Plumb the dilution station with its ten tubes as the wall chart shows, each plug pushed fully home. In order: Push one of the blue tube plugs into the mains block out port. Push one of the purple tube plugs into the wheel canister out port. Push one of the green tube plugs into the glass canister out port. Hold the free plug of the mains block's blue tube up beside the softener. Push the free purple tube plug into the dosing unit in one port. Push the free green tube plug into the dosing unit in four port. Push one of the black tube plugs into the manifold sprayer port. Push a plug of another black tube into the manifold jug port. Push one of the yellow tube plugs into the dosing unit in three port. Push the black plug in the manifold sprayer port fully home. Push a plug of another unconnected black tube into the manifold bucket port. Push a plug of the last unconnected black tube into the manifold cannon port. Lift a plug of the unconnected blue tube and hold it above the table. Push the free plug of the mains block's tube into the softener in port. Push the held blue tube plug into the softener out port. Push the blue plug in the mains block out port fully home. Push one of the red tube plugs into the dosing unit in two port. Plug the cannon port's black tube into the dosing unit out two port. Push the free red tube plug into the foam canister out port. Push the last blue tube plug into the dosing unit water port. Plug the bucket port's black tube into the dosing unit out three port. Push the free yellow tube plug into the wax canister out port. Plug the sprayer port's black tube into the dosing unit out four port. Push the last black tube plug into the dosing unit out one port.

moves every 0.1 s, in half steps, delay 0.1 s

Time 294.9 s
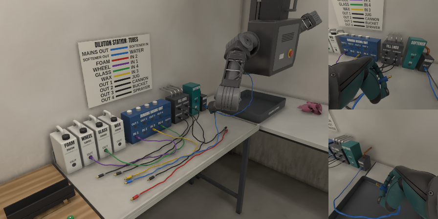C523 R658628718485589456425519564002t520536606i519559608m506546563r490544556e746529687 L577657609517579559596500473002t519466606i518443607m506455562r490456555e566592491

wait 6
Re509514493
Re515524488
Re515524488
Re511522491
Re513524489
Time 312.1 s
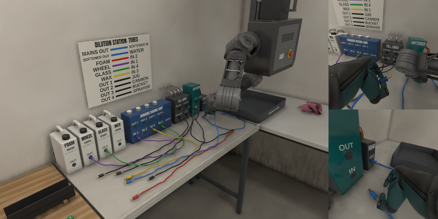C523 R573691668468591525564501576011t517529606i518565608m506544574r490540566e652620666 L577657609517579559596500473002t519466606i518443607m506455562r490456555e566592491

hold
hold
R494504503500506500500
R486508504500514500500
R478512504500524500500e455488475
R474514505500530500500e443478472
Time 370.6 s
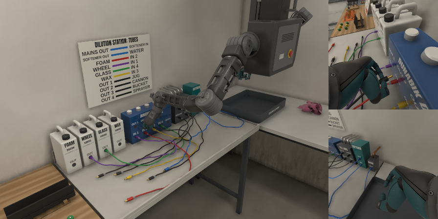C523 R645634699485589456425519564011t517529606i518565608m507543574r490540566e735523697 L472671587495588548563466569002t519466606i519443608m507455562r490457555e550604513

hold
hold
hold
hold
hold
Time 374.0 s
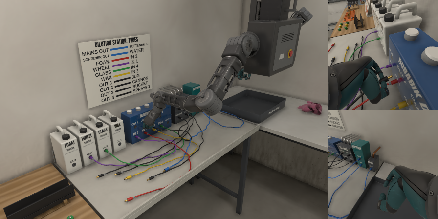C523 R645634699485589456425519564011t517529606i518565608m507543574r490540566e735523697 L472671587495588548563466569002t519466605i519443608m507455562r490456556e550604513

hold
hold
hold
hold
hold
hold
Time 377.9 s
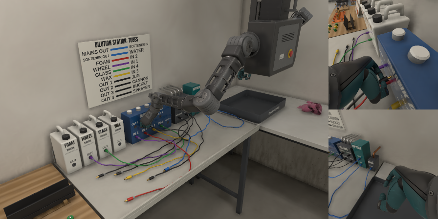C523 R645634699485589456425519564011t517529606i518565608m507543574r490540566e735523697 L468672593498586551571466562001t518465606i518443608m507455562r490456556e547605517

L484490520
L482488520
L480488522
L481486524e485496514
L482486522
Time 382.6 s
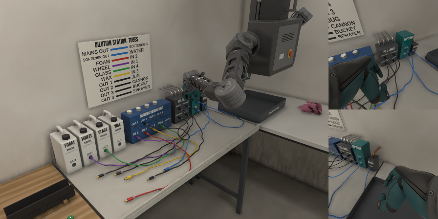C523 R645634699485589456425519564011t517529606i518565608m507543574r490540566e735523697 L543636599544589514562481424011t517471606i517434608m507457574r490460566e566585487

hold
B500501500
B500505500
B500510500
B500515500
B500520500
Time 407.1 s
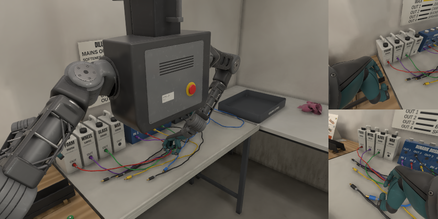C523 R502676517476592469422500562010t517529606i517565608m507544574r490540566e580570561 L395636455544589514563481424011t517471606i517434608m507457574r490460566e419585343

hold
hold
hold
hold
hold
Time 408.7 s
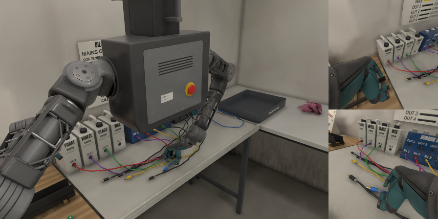C523 R502691517475592469422500562010t517529606i517565608m507544574r490540566e574580560 L395636454544589514563481424011t517471606i517434608m507457574r490460566e419585343

R487502487500498500500
R471506475500496500500
R458508463500492500500
R453508457500490500500
R450508453500490500500
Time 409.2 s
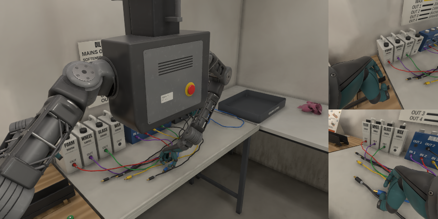C523 R497692512476592469420500560010t517529606i517565608m507544574r490540566e571584560 L394636454544589514563481424011t517471606i517434608m507457574r490460566e419585343

R453512455500492500500e454540499
R466522470500494500500
R482528484
R504528485
R520522484
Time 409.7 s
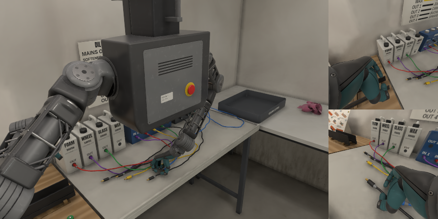C523 R487697503478592467416500555010t517529606i517565608m507544574r490540566e561593559 L394636454544589514563481424011t517471606i517434608m507457574r490460566e419585343

R534514478
R545506475
R544496479
R531488490r500500503
R510478517r500500502e511476513
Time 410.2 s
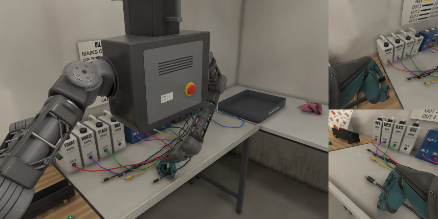C523 R496698498479592468416500554010t517529606i517565608m507544574r490540566e564595556 L395636454544589514562481424011t517471606i517434608m507457574r490460566e419585343

R499478540
R494486557r500500499
R497498563r500500499
R498510553
R498520538
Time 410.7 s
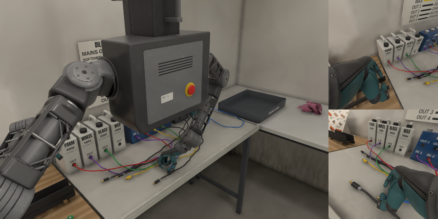C523 R496695510478592467416500555010t517529606i517565608m507544574r490540566e568587559 L395636454544589514563481424011t517471606i517434608m507457574r490460566e419585343

R498530518
R501536510t498504501i501495500
R506532501
Ri501495500
Ri500495500
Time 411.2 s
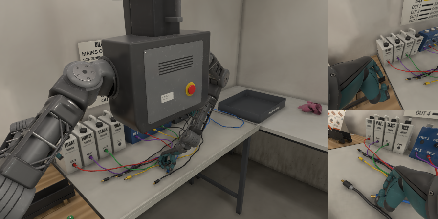C523 R496698513479591466416501554002t524535601i518560608m507544574r490540566e568587560 L395636454544589514562481424011t517471606i517434608m507457574r490460566e419585343

Rt493499506i500495500
R500526502504500502500t493500506i500495500
R504524500t493499506i501495500
Rt493499506i501495500
Rt493499505
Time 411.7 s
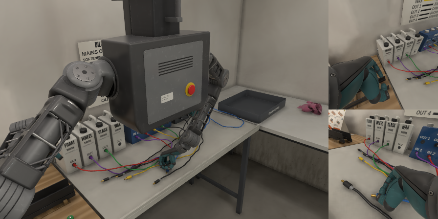C523 R495698513479591465416501554000t525539601i519554608m507544574r490540566e568587560 L395636454544589514563481424011t517471606i517434608m507457574r490460566e419585343

R502524502t493499505
R502522502t493499505
R504512502t493499505
R508500499t492495504i500496497
R506482499t494502500i502490493m500500498r500500498e505486506
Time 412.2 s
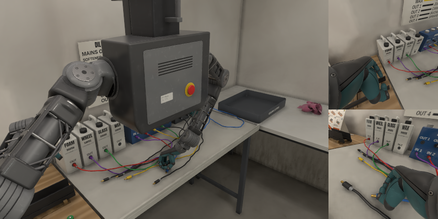C523 R494697513479592466416501554000t525542603i519553609m507544574r490540566e568587560 L394636454544589514563481424011t517471606i517434608m507457574r490460566e419585343

R504466500t497510494i504484487m500500497r500500497
R498464500t500515491i504484488m500500497r500500497
R500474500t500511494i503489492m500500497r500500497
R500486498t499506497i501494496m500500497r500500497
R500494500t499501499i501498498m500500497r500500497
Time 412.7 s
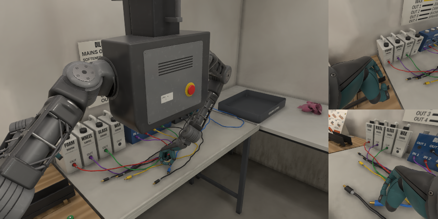C523 R495690513479592467416500554000t520540605i519550607m507544570r490540562e570582561 L395636454544589514563481424011t517471606i517434608m507457574r490460566e419585343

Rt498499500i500500499m500500497r500500497
Rt498499500m500500497r500501497
Ri499500499m500501498r500501499
Rm499500500
R502502500500498500500m500500502r500501501
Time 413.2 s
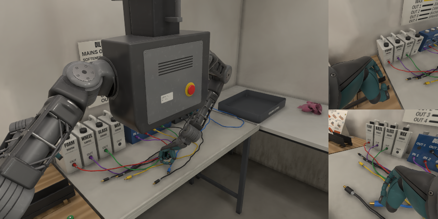C523 R495690513479592467416500554000t518538605i520551607m507544565r490541558e571582561 L395636454544589514563481424011t517471606i517434608m507457574r490460566e419585343

R506502501500492500500i500501500m500500502r500500503
R513502505500486500500t500496501i499506501m500501504r500499505
R519504508500482500500t500495502i499509501m500500504r500499506
R523504507500478500500t500494501i499509500m500500504r500499505
R523504507498476500500t500495501i499507500
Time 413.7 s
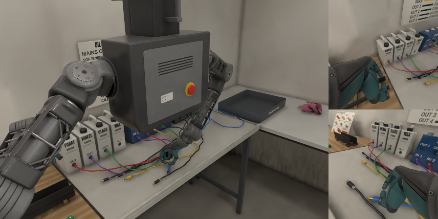C523 R499691514482592465411500545002t518535606i519558608m507544570r490540564e572580561 L395636454544589514563481424011t517471606i517434608m507457574r490460566e419585343

R521504510498476500500t500495500i499506500m500500504
R519504508500480500500t500496500
R515502504500484500500t500498500
R508502501
hold
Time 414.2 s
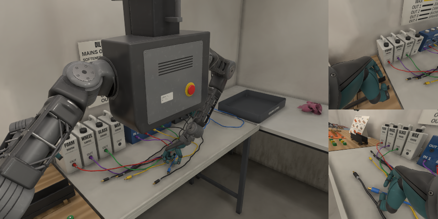C523 R504691516489592462404500528011t517529606i518566608m507544575r490540566e575576561 L395636454544589514563481424011t517471606i517434608m507457574r490460566e419585343

R500500500
hold
hold
R490508487500498500500
R481516476
R479524472e468532506
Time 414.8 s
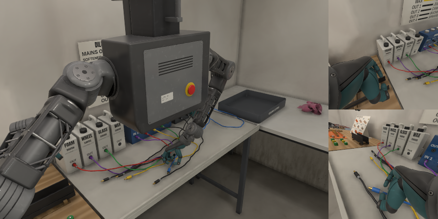C523 R503692514489592462404500527011t517529606i518566608m507544575r490540566e574577561 L395636454544589514563481424011t517471606i517434608m507457574r490460566e419585343

R484528480
R485524492502504500500
R486518500500508500500
R484510504500510500500
R483506506500510500500
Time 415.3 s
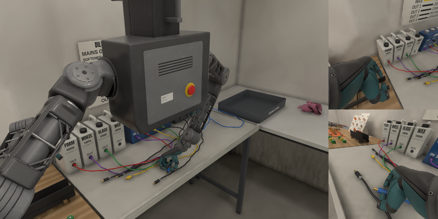C523 R498698511488592462405500531011t517529606i518566608m507544575r490540566e568584561 L395636454544589514563481424011t517471606i517434608m507457574r490460566e419585343

R487512506502508500500
R492518501500506500500
R494518501i500495500
hold
R496516498
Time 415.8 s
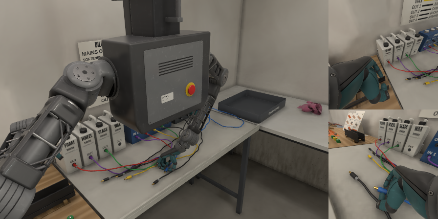C523 R496699512487592462407501535010t519528606i518563607m507544575r490540566e567586561 L395636454544589514562481424011t517471606i517434608m507457574r490460566e419585343

Ri500497501
Ri500497501
Ri500497501
Ri500497501
Ri500497501
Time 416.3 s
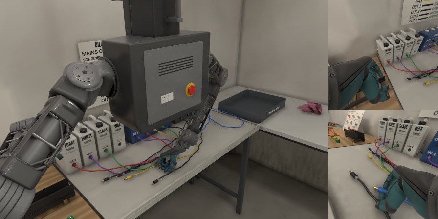C523 R496699512487592462407501536008t520528606i519558606m507544575r490540566e566586561 L395636454544589514563481424011t517471606i517434608m507457574r490460566e419585343

Ri500497501
Ri500501501
Rt498509497i501495498m500500498r500500498
Rt499517493i502488493m500500497r500500497
R498512496t500522489i503483489m500500497
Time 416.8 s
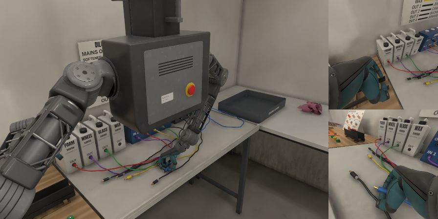C523 R496699512487592462407501536004t520531605i519555606m507544574r490540565e566586561 L395636454544589514562481424011t517471606i517434608m507457574r490460566e419585343

R496494496t500521490i503483490m500500497r500500497
R494474499i502482489m500500497r500500497
R496460500t501520489m500500497
R500460502t501516491i503484490m500500497r500500497
R502476498t500511494i502487493m500500497
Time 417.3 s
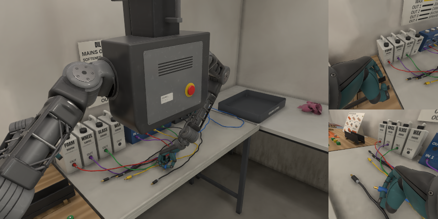C523 R496693512486592463407500536001t519534606i519556607m507544569r490540561e569583562 L394636454544589514563481424011t517471606i517434608m507457574r490460566e419585343

R500490498t500508496i502490495m500500497r500501497
Rm500500497r500501497e494498503
Rm500500497
hold
Rm500501498r500502499
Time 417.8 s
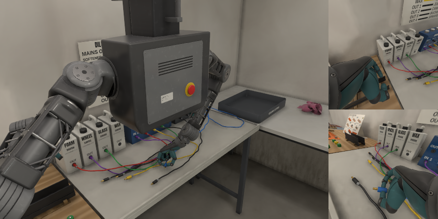C523 R496691512486592463407500536002t518534607i523556609m507544564r490541557e570580562 L394636454544589514563481424011t517471606i517434608m507457574r490460566e419585343

hold
hold
R503492506500506500500
R508480513498514500500
R515468523498524502500t502509495i498489493
R519460528498532502500
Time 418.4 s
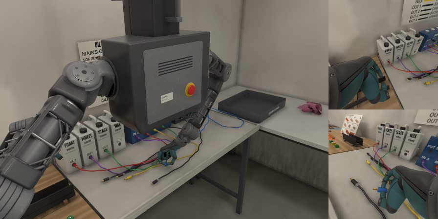C523 R496690512485592463408500539002t518534607i523556609m507545563r490543556e571579562 L394636454544589514563481424011t517471606i517434608m507457574r490460566e419585343

R521454530496538502500
R522450532496538504500
R522450534496538504500
R522452536496538502500t502510494
R522456538496538502500t502509495
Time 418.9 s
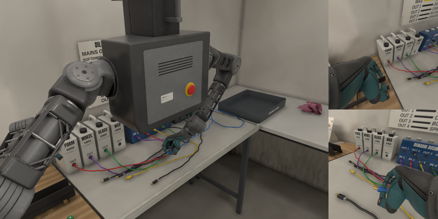C523 R501677521470590468426499567002t518534607i521556608m507545563r490543556e582569559 L395636454544589514563481424011t517471606i517434608m507457574r490460566e419585343

R525460540498538502500
R527468545498540502500
R530474549498540502500
R530478553500538502500
R532480555500538500500
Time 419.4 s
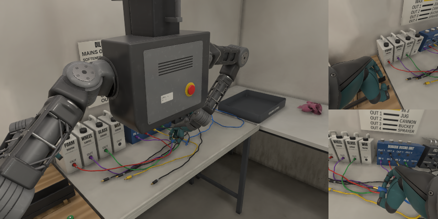C523 R508667533458588478455500589002t519534606i521556608m507545563r490543556e589558555 L395636454544589514563481424011t517471606i517434608m507457574r490460566e419585343

R533482557500538500500
R533484559502540500500
R533484559502540500500
R533484559500538500500
R531484561500538498500
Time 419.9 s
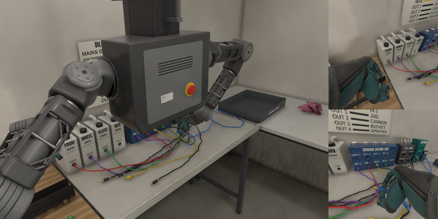C523 R516662548453588495489500599002t520534606i521556608m507545563r490543556e592551553 L394636454544589514563481424011t517471606i517434608m507457574r490460566e419585343

R527486563500538498500
R526492568500538498500
R524498574500538496500
R521502580499540494500
R518504585499540494500t501510495
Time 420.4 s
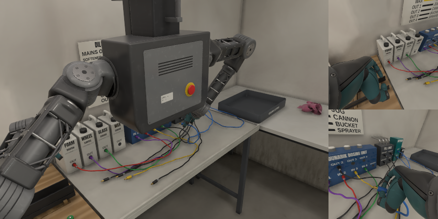C523 R524659564455589509520501598002t520534606i521556608m507545563r490543556e593547551 L395636454544589514563481424011t517471606i517434608m507457574r490460566e419585343

R516506587499538494500t502512493i501486491
R514510589499536494500t501514492i501485490
R506514588497534494500t501516491i502483489
R496516587497532494500t500518490i504482488
R482522587499528494500t501519489i505480486
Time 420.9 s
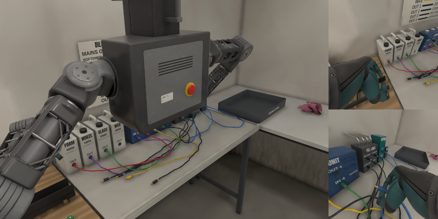C523 R528662590465591522555501583002t521534606i519556608m507545563r490543556e590551555 L395636454544589514563481424011t517471606i517434608m507457574r490460566e419585343

R467530584500522496500
R451536582500516498500e440548541
R442540577498512500500t500519489e432548540
R445544567494508505500
R463552546487508511500
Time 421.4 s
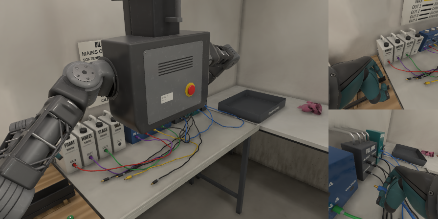C523 R521669610472592527569500572001t522534606i519556608m507545563r490543556e577563564 L395636454544589514563481424011t517471606i517434608m507457574r490460566e419585343

R477556531480508518500
R484556520474506523500
R486554516474504523500
R488550515476504521500
R484536520485502514500
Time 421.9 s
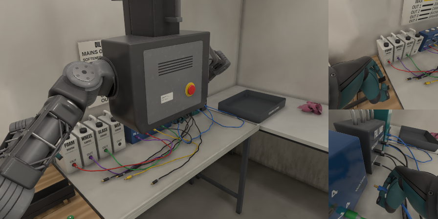C523 R511684621458590512572525565001t521534606i519556608m507545563r490543556e568571567 L395636454544589514563481424011t517471606i517434608m507457574r490460566e419585343

R480522520
R487512513498500500500t499517491i504482487
Rt498513493i503485490m500500499r499501499
Rt497508496i502489493
Rt498507497i502490494
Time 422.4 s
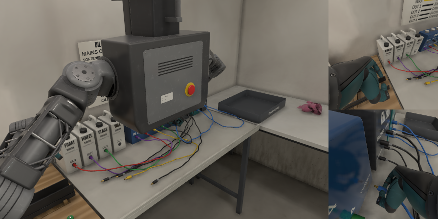C523 R508690624452588506571534562002t521534606i519556608m507545562r490543556e563575568 L394636454544589514563481424011t517471606i517434608m507457574r490460566e419585343

Ri500489493
Rt500508496m500500501r500499501
hold
hold
hold
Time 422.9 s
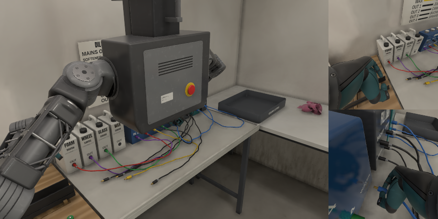C523 R508690624453588506571534562003t519533607i519556608m507545562r489543556e563574568 L395636454544589514563481424011t517471606i517434608m507457574r490460566e419585343

hold
hold
hold
hold
hold
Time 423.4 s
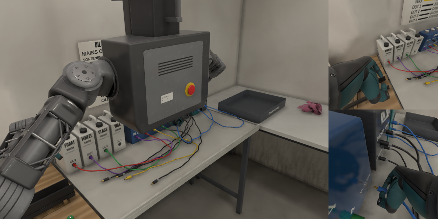C523 R508690624453588506571534562003t519533607i519556608m507545563r489543556e563574568 L395636454544589514563481424011t517471606i517434608m507457574r490460566e419585343

hold
hold
hold
hold
hold
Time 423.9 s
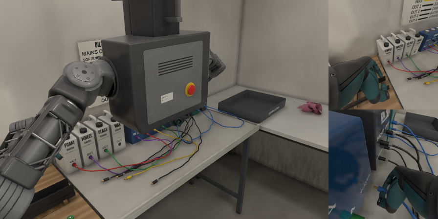C523 R508690624453588506571534562003t519533607i519556608m507545563r489543556e563574568 L394636454544589514563481424011t517471606i517434608m507457574r490460566e419585343

hold
hold
hold
hold
hold
hold
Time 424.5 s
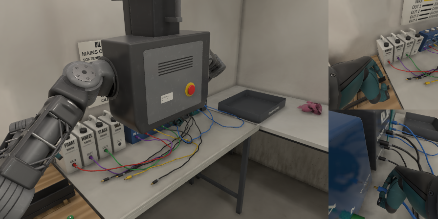C523 R508690624453588506571534562003t519533607i519556608m507545563r489543556e563574568 L395636454544589514563481424011t517471606i517434608m507457574r490460566e419585343

Rt499509495
hold
hold
hold
hold
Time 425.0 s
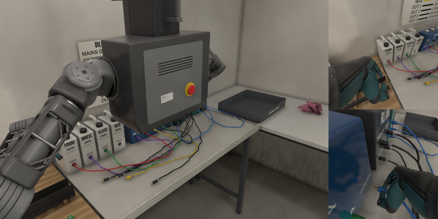C523 R508690624453588506571534562003t519533607i519556608m507545563r489543556e563574568 L394636454544589514563481424011t517471606i517434608m507457574r490460566e419585343

hold
hold
hold
hold
hold
hold
